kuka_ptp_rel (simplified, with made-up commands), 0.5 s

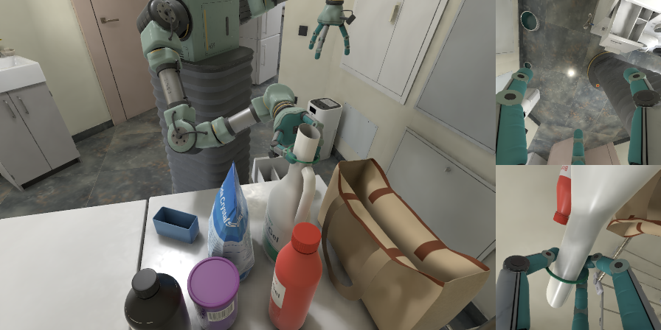R joints 35 25 -30 104 -10 -104 8, 634 -389 1147, 70 -72 -4, 72 69 9, 23, tips 0 -38 146, 11 6 141, -1 7 137. L joints 115 45 -98 111 -108 113 -62, 445 214 1201, 0 0 -100, 0 -100 0, 142, tips 0 82 147, 71 -41 147, -71 -41 147. Torso joints 481. Camera 745 -804 1432, -42 67 -61, 84 54 2

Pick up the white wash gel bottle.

R: PTP_REL {A1 0.01, A2 -0.01, A3 -0.14, A4 -0.47, A5 -0.01, A6 0.29, A7 0.17}
R: GRIP(7.5)
R: SET_thumb({thumb_x 0.0, thumb_y -5.0, thumb_z 6.0})
R: SET_index({index_x -1.3, index_y 3.0, index_z 0.5})
R: SET_middle({middle_x -0.9, middle_y 3.5, middle_z 2.9})
L: PTP_REL {A1 -0.08, A2 -0.19, A3 -0.09, A4 -0.38, A5 -0.02, A6 -0.02, A7 -0.20}
